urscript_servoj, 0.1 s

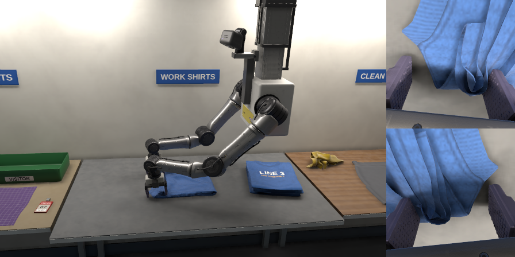R joints 36 -5 -13 55 5 -97 -77, 586 -123 24, -10 -1 -99, 99 1 -10, 84. L joints 41 4 -37 54 28 -93 -63, 582 106 25, -11 0 -99, -99 -1 11, 86. Torso joints 445. Base. Camera 585 1593 944, -12 -93 -35, -99 12 2
servoj([0.6363, -0.0821, -0.2338, 0.9513, 0.0916, -1.6888, -1.3453]) # right
rq_move(26) # right
servoj([0.7159, 0.0615, -0.6386, 0.9439, 0.4924, -1.6318, -1.0953]) # left
rq_move(22) # left
set_torso([0.445])
set_base([0.000, 0.000, 0.0000])

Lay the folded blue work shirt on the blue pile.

servoj([0.6327, -0.0817, -0.2356, 0.9402, 0.0905, -1.6653, -1.3455]) # right
servoj([0.7138, 0.0581, -0.6407, 0.9275, 0.4901, -1.6158, -1.0993]) # left
set_base([0.000, 0.000, -0.0004])
